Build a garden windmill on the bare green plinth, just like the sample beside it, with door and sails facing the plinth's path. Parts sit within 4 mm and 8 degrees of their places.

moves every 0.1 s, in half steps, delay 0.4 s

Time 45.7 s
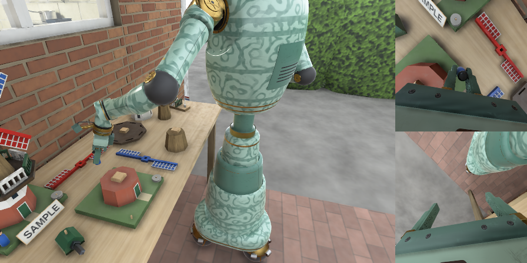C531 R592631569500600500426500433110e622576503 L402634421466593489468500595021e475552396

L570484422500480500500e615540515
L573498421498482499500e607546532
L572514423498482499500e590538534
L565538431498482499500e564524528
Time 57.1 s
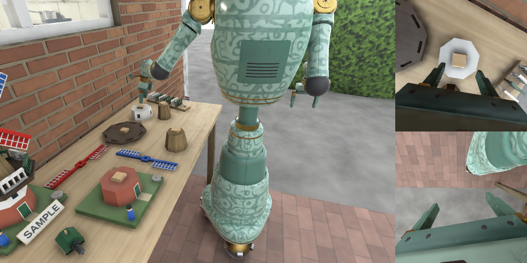C531 R646631536500600500400500506110e620576468 L412639579474597503512500599073e456573513

L501506498
hold
L502498501500498500460
L500498500500498500460
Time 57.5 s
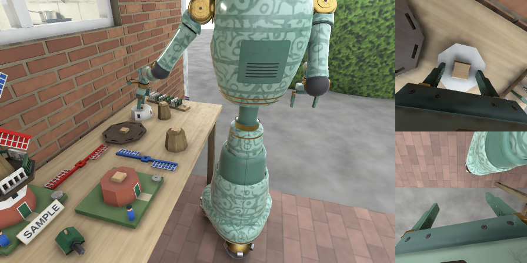C531 R646631536500600500400500506110e620576468 L408649578474596501509501600073e456573518

L499500502500500500460
L500500500500500500461
hold
hold
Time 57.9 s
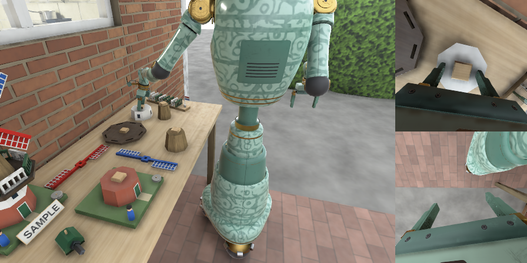C531 R646631536500600500400500506110e620576468 L408650578474596501508501600064e456573518

L501480496501498498500
L501456490501494498500
L501436465501486498500e500496451
L505426434501480498500e505496430
L508434412501478498500e511492417
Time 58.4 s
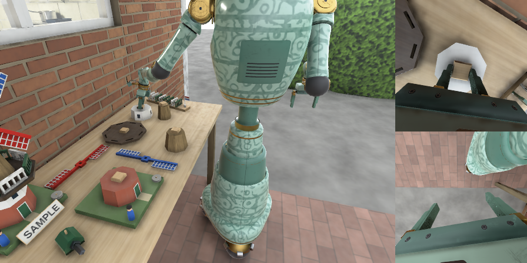C531 R646631536500600500400500506110e620576468 L408650578474596501508501600040e456573518

L508448401501476498500e518488415
L509458393499474497500e525488413
L510466389499474497500e530486417
L510470387499476497500e536484419
